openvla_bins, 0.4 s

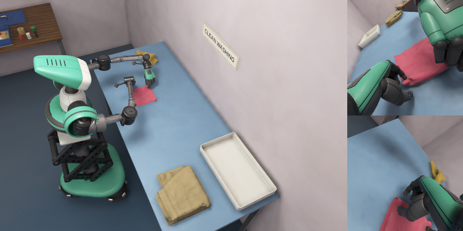R -337 -211 2094, 14 58 80, -33 -74 59, 19, tips 15 23 124, 15 71 126, 7 43 74, -10 40 66, -21 39 59. L -210 -243 2128, -10 71 70, -37 -68 63, 19, tips 15 -23 124, 15 -71 125, 7 -44 74, -10 -41 66, -22 -39 59. Base. Camera 2320, 2 -63 -77

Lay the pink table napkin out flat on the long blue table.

126 123 132 128 128 128 53 128 128 128 128 128 128 128 128 128 128 128 128 128 128 128 125 123 133 128 128 128 53 128 128 128 128 128 128 128 128 128 128 128 128 128 128 128 128 128 128
